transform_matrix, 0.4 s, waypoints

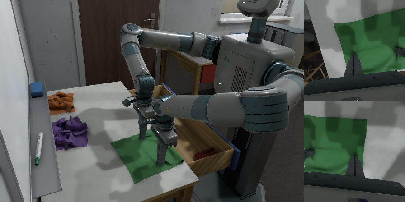R 543 -62 800, 0 0 -100, 0 -100 0, 2. L 542 113 798, 0 -1 -100, 0 -100 1, 2. Base. Camera 911 714 1469, -40 -77 -49, -90 44 5
right matrix: 1.000 0.002 0.000 0.543 0.002 -1.000 0.003 -0.062 0.000 -0.003 -1.000 0.800; gripper: 0.002
left matrix: 1.000 -0.004 0.004 0.542 -0.004 -1.000 -0.009 0.113 0.004 0.009 -1.000 0.798; gripper: 0.002
base: 0.000 0.000 0.000

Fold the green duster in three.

right matrix: 1.000 -0.006 -0.002 0.546 -0.006 -1.000 0.003 -0.067 -0.002 -0.003 -1.000 0.797; gripper: 0.018
left matrix: 1.000 -0.004 0.003 0.545 -0.004 -1.000 -0.001 0.118 0.003 0.001 -1.000 0.796; gripper: 0.018
